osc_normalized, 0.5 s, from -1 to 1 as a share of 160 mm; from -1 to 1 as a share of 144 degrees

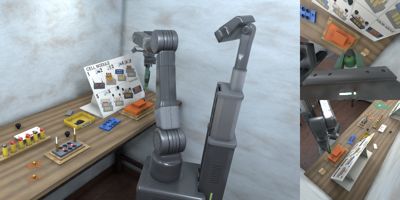R 262 -495 1030, 1 0 -100, 20 -98 0, 31. Base. Camera 15 1059 1587, 12 -90 -41, -98 -17 8

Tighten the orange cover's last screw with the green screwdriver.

[-0.009, -0.008, 0.000, 0.002, 0.000, -0.137, 0.61, 0.000, 0.000, 0.000]
